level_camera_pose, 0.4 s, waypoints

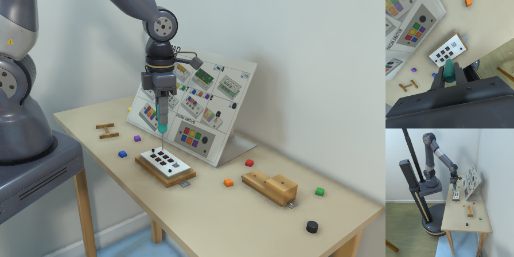R -72 348 800, 0 100 0, 30 0 -95, 24. Camera 1308, 1 43 90, 100 -1 0
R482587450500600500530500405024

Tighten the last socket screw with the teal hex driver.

R480587453500600500585500448000
